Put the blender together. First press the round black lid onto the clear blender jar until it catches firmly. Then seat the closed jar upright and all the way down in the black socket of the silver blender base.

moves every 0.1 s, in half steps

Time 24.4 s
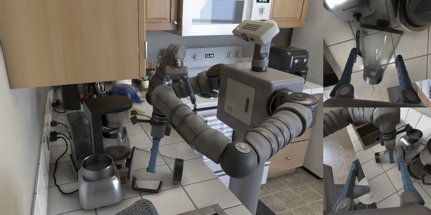C522 R518594501500562421400500500124e492621594 L495643466486599500506500600124e555598403

L496536499
hold
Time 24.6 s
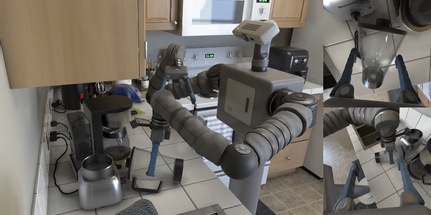C522 R518594501500562421400500500124e492621594 L495647466486599500506501600124e556599402

hold
hold
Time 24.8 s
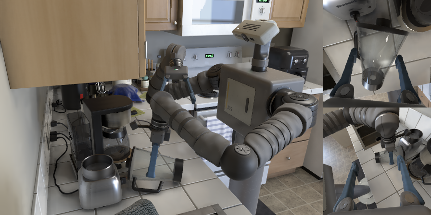C522 R518594501500562421400500500124e492621594 L495648466486599500506500600124e556599402

hold
L500500500500500500460
L500500500500500500460
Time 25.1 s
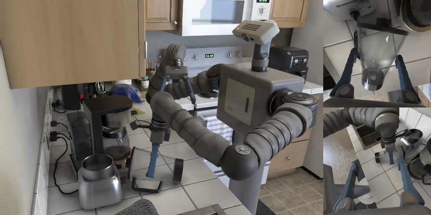C522 R518594501500562421400500500124e492621594 L495648466486599500506500600124e556599402

L500500500500500500460
hold
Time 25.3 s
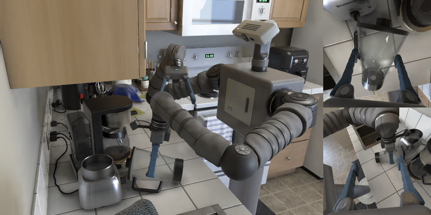C522 R518594501500562421400500500124e492621594 L495648466486599500506500600108e556599402

L500500500500500500460
L500500500500500500490
L500500500500500500490
L500500500500500500490
L500498500
L502488501
